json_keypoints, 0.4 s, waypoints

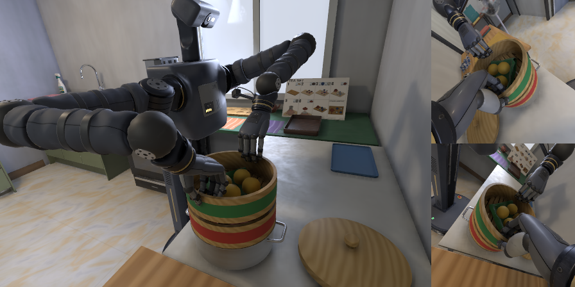R 336 -371 215, 0 0 -100, 3 100 0, 1, tips 16 39 123, 22 55 124, 5 55 123, -12 58 122, -27 62 109. L 345 -140 216, 0 1 -100, 2 100 1, 1, tips 16 -40 122, 21 -55 124, 4 -57 124, -13 -59 122, -27 -64 109. Base. Camera 609 -677 521, -54 75 -39, 83 55 -8
{"right": {"points": [336.5, -370.9, 334.6, 336.1, -381.6, 214.6, 336.6, -360.4, 214.6], "thumb": [16.4, 39.0, 122.7], "index": [21.5, 55.1, 123.7], "middle": [4.6, 55.3, 122.7], "ring": [-11.8, 57.7, 121.7], "little": [-26.7, 61.7, 109.1]}, "left": {"points": [344.7, -141.3, 336.4, 344.8, -129.6, 216.5, 344.3, -151.0, 216.3], "thumb": [15.8, -39.8, 122.3], "index": [20.7, -55.5, 124.2], "middle": [4.1, -56.9, 123.7], "ring": [-12.5, -59.0, 122.0], "little": [-27.1, -63.6, 109.4]}, "base": [0.0, 0.0, 0.000]}

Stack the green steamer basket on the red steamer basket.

{"right": {"points": [336.0, -369.3, 332.5, 335.6, -379.2, 212.5, 336.1, -359.2, 212.6], "thumb": [19.9, 64.3, 110.6], "index": [20.5, 45.1, 119.6], "middle": [4.8, 51.0, 120.8], "ring": [-11.5, 55.2, 120.8], "little": [-27.2, 59.9, 108.5]}, "left": {"points": [344.3, -143.0, 335.2, 344.6, -132.6, 215.2, 344.3, -152.6, 215.2], "thumb": [19.9, -65.8, 109.2], "index": [20.3, -44.4, 118.9], "middle": [4.5, -52.0, 121.2], "ring": [-12.5, -56.6, 120.9], "little": [-27.4, -61.0, 108.5]}}
